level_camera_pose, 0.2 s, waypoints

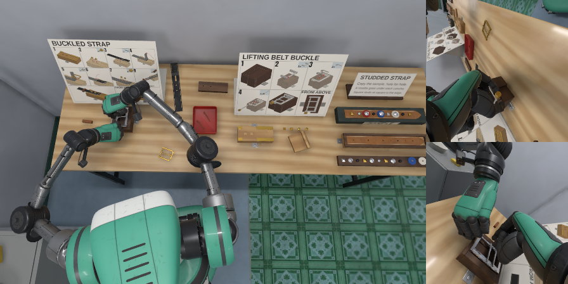R -409 1055 422, -25 97 -5, -95 -25 -19, 0, tips 21 44 81, 17 48 124, 6 43 74, -10 40 66, -22 38 60. L -418 1092 376, -19 77 61, -97 -25 1, 15, tips 15 -26 124, 15 -67 125, 7 -44 74, -10 -40 66, -21 -39 59. Base. Camera 1149, 1 96 28, 100 -1 0
R398764356475597495405475481000t500500500i500500500m500500500r500500500l500500500 L395773344481577561403475501015t500500500i500500500m500500500r500500500l500500500 B500500500

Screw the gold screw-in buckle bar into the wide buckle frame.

R398764355475597495405475481000r500499500 L397772344482577562403477501020i498488501m500501500r500500499
